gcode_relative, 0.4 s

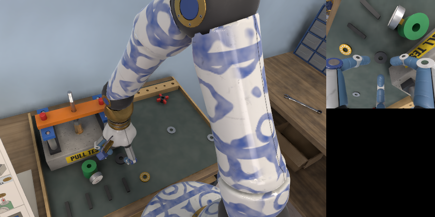R 406 105 834, -1 0 -100, 98 18 -1, 48, tips 0 -34 136, 27 16 133, -27 16 133. Base. Camera 42 229 1453, 56 -40 -73, -47 -88 11

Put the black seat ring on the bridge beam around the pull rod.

G91 G1 X-0.5 Y-0.4 Z-8.0 A0.0 B0.0 C0.0 S42.1
M100 (thumb) 0.0 0.8 -1.2
M100 (index) -4.5 -2.2 -0.9
M100 (middle) 4.2 -2.6 -1.2
